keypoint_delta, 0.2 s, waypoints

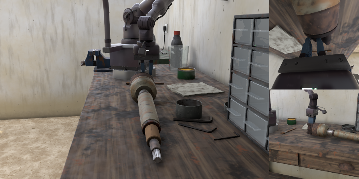R 43 189 1015, 1 100 8, -100 1 1, 17. Camera 1169, -1 25 97, 100 2 0

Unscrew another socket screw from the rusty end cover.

R525503499437500502472492501
